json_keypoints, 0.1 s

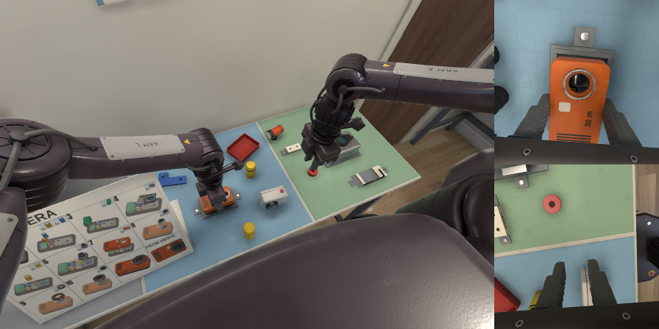R 362 -361 166, 0 0 -100, -99 13 0, 25. L 433 -71 42, 0 0 -100, -100 5 0, 57. Base. Camera 119 -34 718, 49 -23 -84, -43 -90 0
{"right": {"points": [362.3, -360.5, 285.8, 384.5, -363.8, 165.8, 339.5, -357.8, 165.8]}, "left": {"points": [432.6, -71.2, 161.8, 394.5, -69.1, 41.7, 471.5, -72.6, 41.9]}, "base": [0.0, 0.0, 0.000]}

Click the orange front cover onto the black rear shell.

{"right": {"points": [362.2, -360.4, 285.7, 384.4, -363.9, 165.7, 339.4, -357.9, 165.8]}, "left": {"points": [431.8, -71.9, 161.0, 398.4, -70.0, 40.9, 465.8, -73.1, 41.1]}, "base": [-0.1, 0.0, 0.000]}
